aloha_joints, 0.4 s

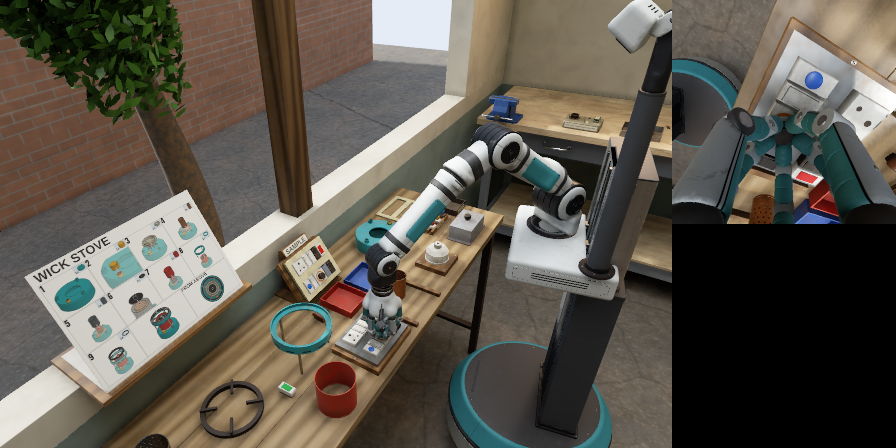R joints -49 44 87 0 49 86, 458 458 69, 0 0 -100, 79 -61 -1, 16, tips 0 -15 146, 15 -5 145, 10 13 146, -10 13 146, -16 -5 145. Torso joints 664. Base. Camera 156 1370 1056, 36 -76 -54, -92 -39 -5
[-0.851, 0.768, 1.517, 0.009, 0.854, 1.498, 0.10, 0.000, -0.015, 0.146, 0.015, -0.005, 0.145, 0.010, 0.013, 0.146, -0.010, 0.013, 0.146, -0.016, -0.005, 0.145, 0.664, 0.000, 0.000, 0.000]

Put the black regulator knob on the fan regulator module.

[-0.850, 0.771, 1.518, 0.008, 0.849, 1.498, 0.01, 0.000, -0.005, 0.141, 0.005, -0.001, 0.139, 0.001, 0.001, 0.137, -0.003, 0.002, 0.139, -0.006, 0.000, 0.139, 0.664, 0.000, 0.000, 0.000]
